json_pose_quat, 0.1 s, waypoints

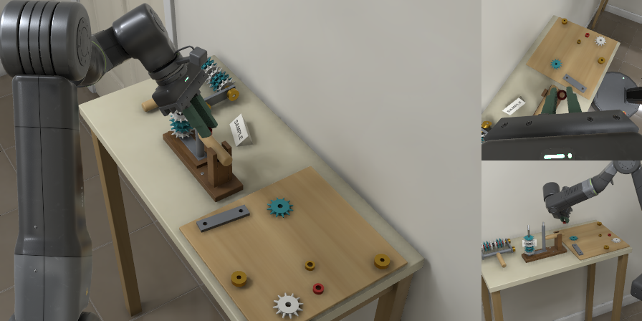R 576 133 200, 12 -53 -84, -97 -23 0, 18. Camera -207 -527 1102, 58 43 -70, 59 -80 0
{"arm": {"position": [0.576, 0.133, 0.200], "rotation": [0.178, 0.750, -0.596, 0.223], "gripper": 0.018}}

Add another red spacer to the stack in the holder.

{"arm": {"position": [0.615, 0.192, 0.230], "rotation": [0.175, 0.761, -0.583, 0.226], "gripper": 0.000}}
